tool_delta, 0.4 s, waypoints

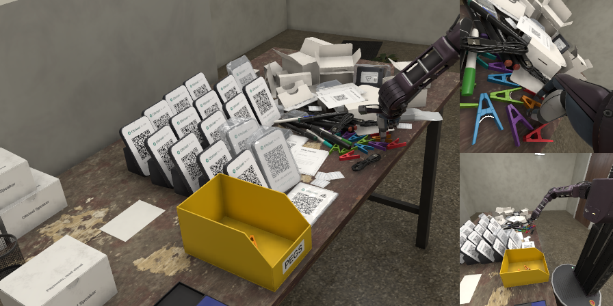R 357 748 1305, -1 100 1, 15 0 99, 7, tips 13 26 105, 13 54 106, 6 37 61, -8 34 54, -18 33 49. Camera 1521, -5 50 86, 99 10 0

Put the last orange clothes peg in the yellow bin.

R501499478501500500493t501505499i501493499m500500495r500500497l501500497
